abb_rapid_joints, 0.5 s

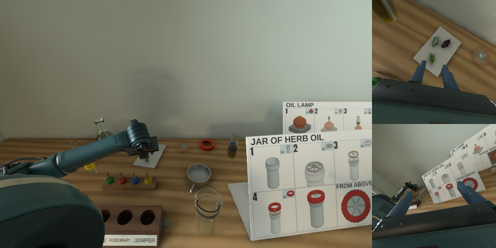R joints -10 44 61 111 -52 88 -20, 326 -410 309, 60 80 -7, 72 -57 -39, 110. L joints 13 67 -15 124 -144 95 78, 426 430 88, 41 40 -82, 71 -71 0, 39. Torso joints 347. Base. Head 30 30. Camera 108 45 500, 75 43 -50, 50 -87 0
T_ROB_R: MoveAbsJ [-9.9,44.1,61.1,110.9,-52.4,88.3,-19.5], vmax, fine, tool0;
T_ROB_R: g_MoveTo 110.0;
T_ROB_L: MoveAbsJ [13.2,67.2,-15.1,124.2,-143.8,95.4,77.7], vmax, fine, tool0;
T_ROB_L: g_MoveTo 39.4;
Set_torso [346.9];
Set_base [0.0,0.0,0.0];
Set_head [30.0,29.9];

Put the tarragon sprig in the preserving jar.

T_ROB_L: MoveAbsJ [12.2,67.5,-14.6,123.1,-143.7,95.2,78.7], vmax, fine, tool0;
